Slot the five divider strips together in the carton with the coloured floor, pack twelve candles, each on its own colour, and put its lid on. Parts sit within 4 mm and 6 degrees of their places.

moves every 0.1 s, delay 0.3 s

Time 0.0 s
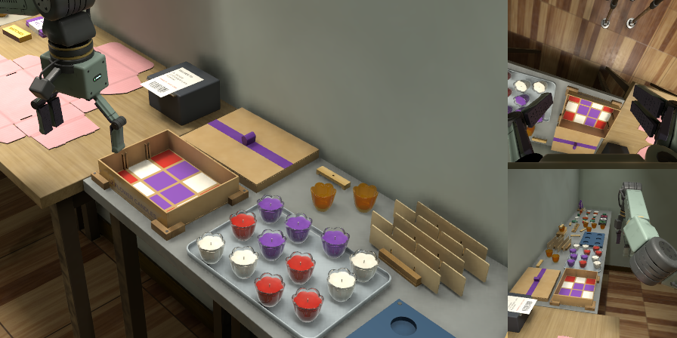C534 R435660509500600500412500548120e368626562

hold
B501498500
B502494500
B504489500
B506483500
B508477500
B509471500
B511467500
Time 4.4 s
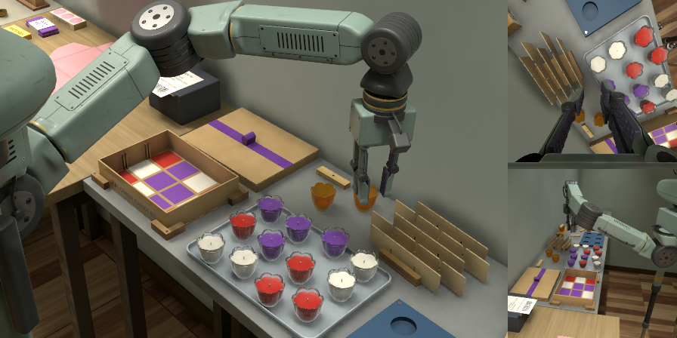C534 R553674497499600500404499472019e472629529

R522530499500484499500
R513528500500488499500
R506521501500493499500
R502511500
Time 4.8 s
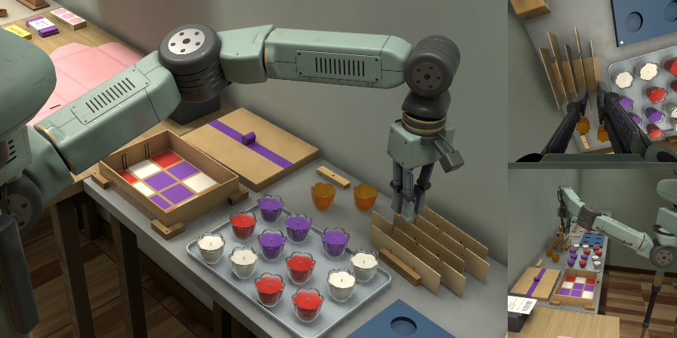C534 R567686497499600500416499446015e481636520

R500505500
hold
hold
hold
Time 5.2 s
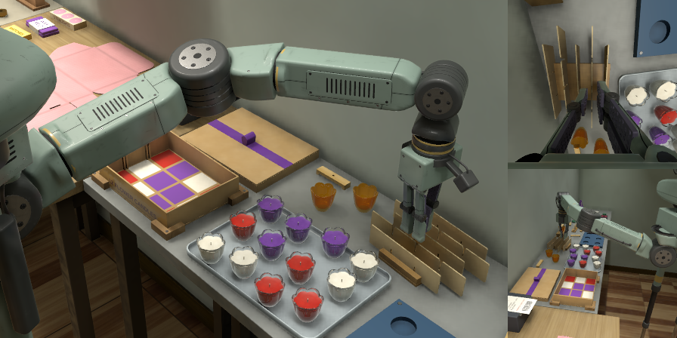C534 R569692497500600500419500441015e482638520

R500506500
R501513500
R501518500
R501517500
R500515500
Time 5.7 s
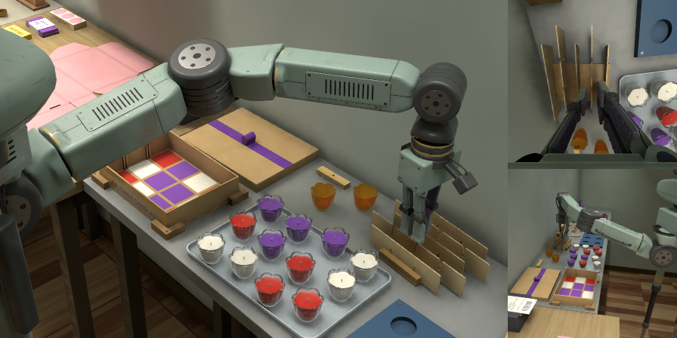C534 R569694497500600500419500441016e482640521

R499512501
R500507500
R500502500
hold
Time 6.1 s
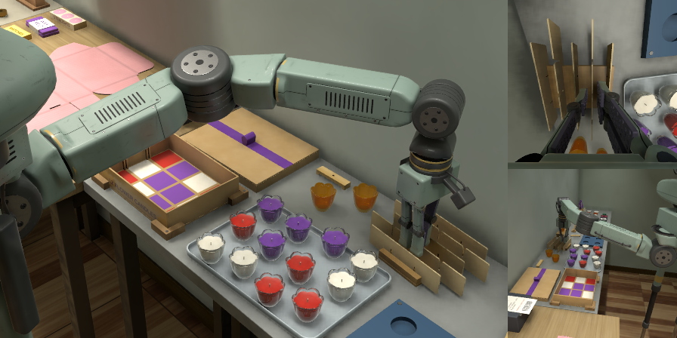C534 R569700497500600500419500441015e482643522

hold
hold
R500500500500500500484
hold
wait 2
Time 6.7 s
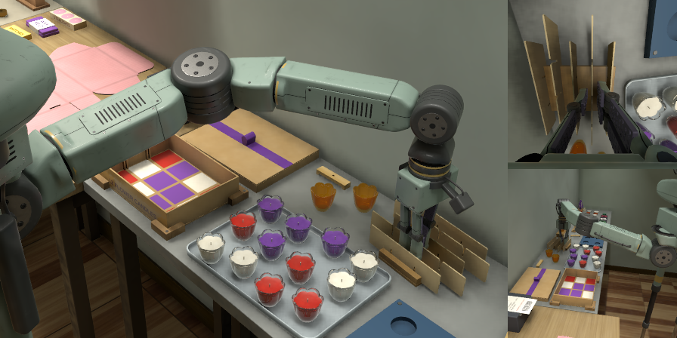C534 R569701497500600500419500441015e482643522

hold
hold
hold
hold
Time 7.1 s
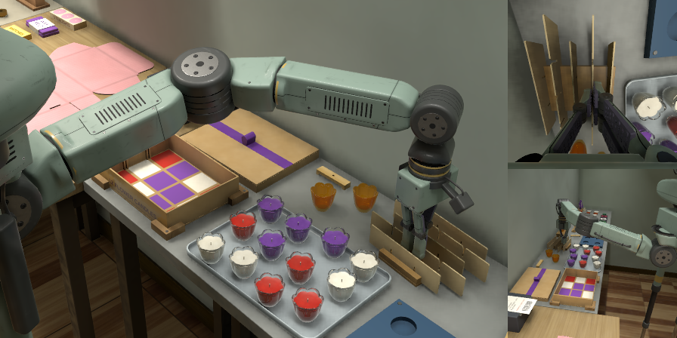C534 R569701497500600500419500441002e482643522

hold
R496500497
R493499494
R492496493
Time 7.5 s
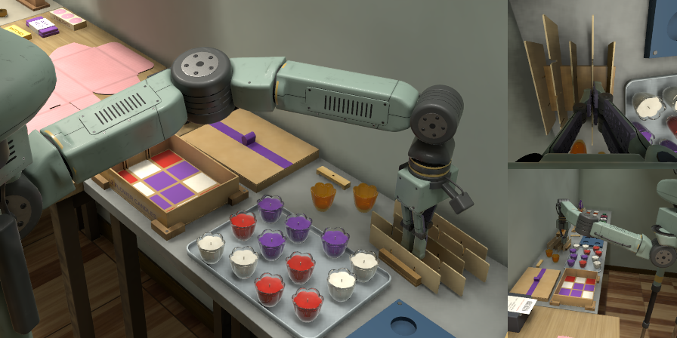C534 R569701497500600500419500441001e482643522

R495490495
R497478497
R497467500
R486463506
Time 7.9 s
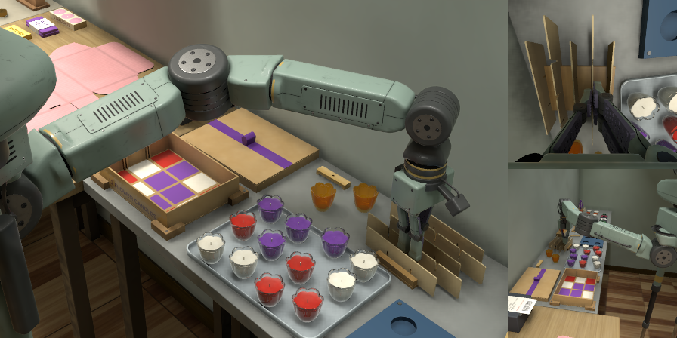C534 R567700495500600500419500441001e481641524

R472467513500499500500
R459476520
R453486522500499501500
R450493523
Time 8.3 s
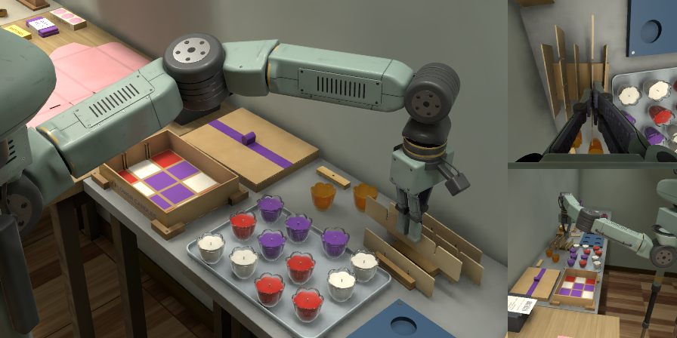C534 R563688496501600500419501441001e475634527

R448496524499498501500
R447498525499498501500e453499533
R448499524e454508531
R450500523500499501500e454508526
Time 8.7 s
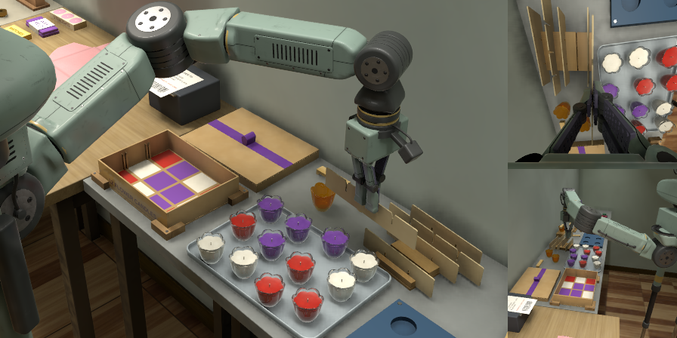C534 R541682506501600500421501439001e457628541

R449500524500498501500e451504522
R448500524
R448500524499498501500
R448501524
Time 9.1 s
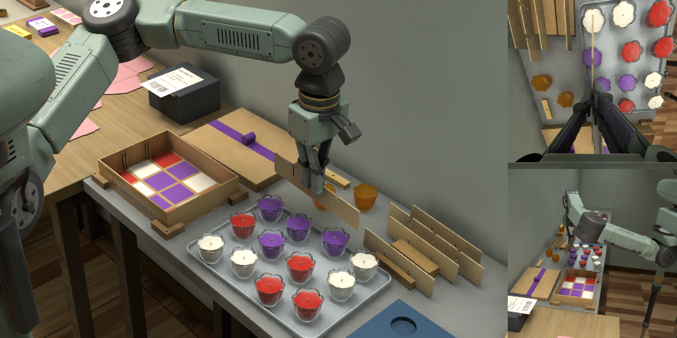C534 R522681514501600500422501438001e437630553

R448501524500499501500
R448501524500499501500
R449501523e443501499
R449502524500498501500e442501495
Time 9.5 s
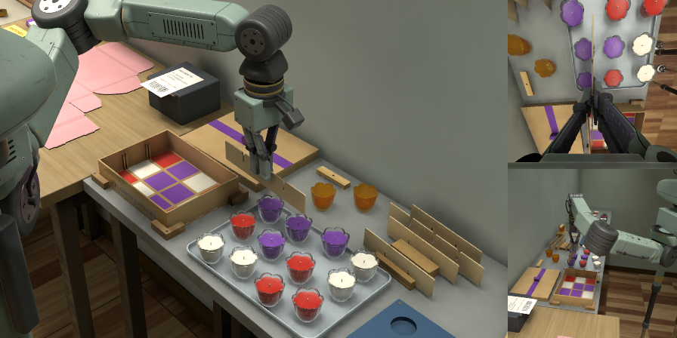C534 R498681525501600500423501436001e413632558

R448503524
R449505523
R450507523499499501500
R458510520
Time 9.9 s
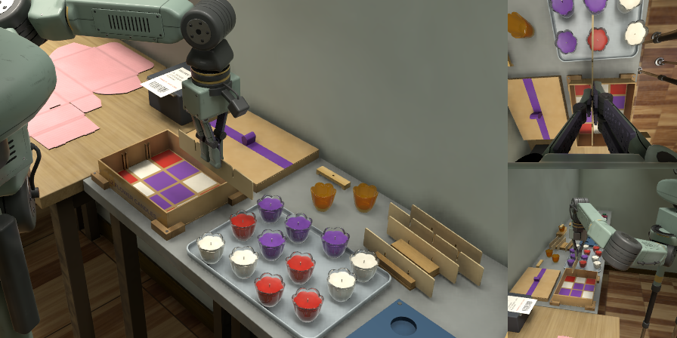C534 R479682534501600500424501435001e389634556

R467512516500499501500
R480513509
R493511503
R500507501
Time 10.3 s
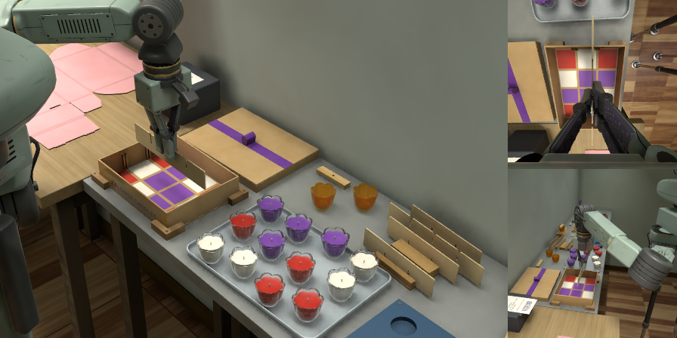C534 R460685542500600500425500434001e370640551

hold
hold
hold
R499507500500499500500
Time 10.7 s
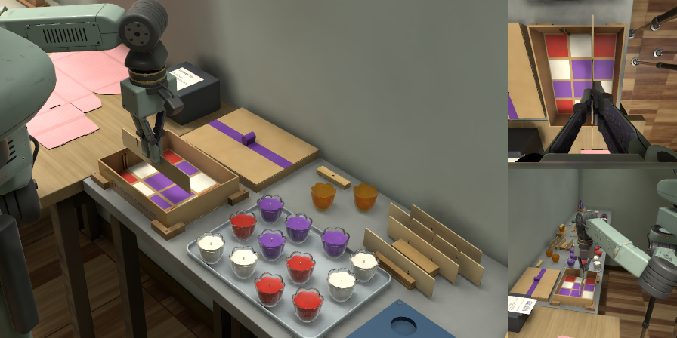C534 R457689544500600500425500434001e368642551

R498514500
R499518500
R500518499
R500518499
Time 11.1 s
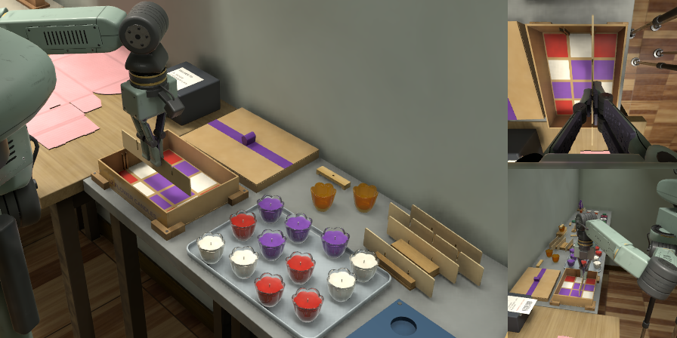C534 R456691544500600500426500433001e367643551

R500517500
R500516500
R500515500
R500509500
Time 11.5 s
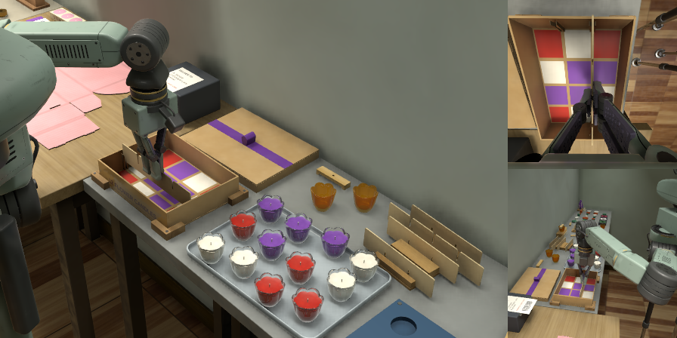C534 R456699544500600500426500433001e367647551

hold
hold
R500502500500500500510
hold
